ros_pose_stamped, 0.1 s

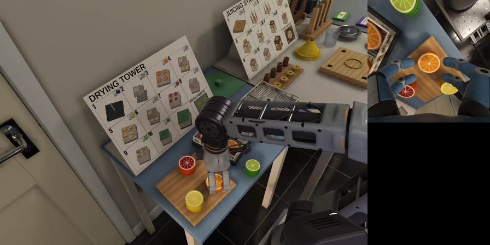R 567 79 854, 0 1 -100, -75 66 0, 53, tips 19 -34 134, 18 34 134, -18 35 134, -18 -35 134. Camera 301 393 1538, 52 -44 -73, -71 -70 -9
pose: {position: {x: 0.5668, y: 0.0787, z: 0.8539}, orientation: {x: -0.413, y: 0.911, z: 0.002, w: 0.003}}
gripper: {position: 0.0529}
thumb: {thumb_x: 0.0186, thumb_y: -0.0344, thumb_z: 0.1338}
index: {index_x: 0.0184, index_y: 0.0345, index_z: 0.1337}
middle: {middle_x: -0.0184, middle_y: 0.0347, middle_z: 0.1340}
ring: {ring_x: -0.0184, ring_y: -0.0347, ring_z: 0.1339}

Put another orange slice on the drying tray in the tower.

pose: {position: {x: 0.5666, y: 0.0800, z: 0.8404}, orientation: {x: -0.413, y: 0.911, z: 0.002, w: 0.003}}
gripper: {position: 0.0524}
thumb: {thumb_x: 0.0186, thumb_y: -0.0342, thumb_z: 0.1331}
index: {index_x: 0.0184, index_y: 0.0344, index_z: 0.1338}
middle: {middle_x: -0.0184, middle_y: 0.0349, middle_z: 0.1349}
ring: {ring_x: -0.0184, ring_y: -0.0347, ring_z: 0.1337}
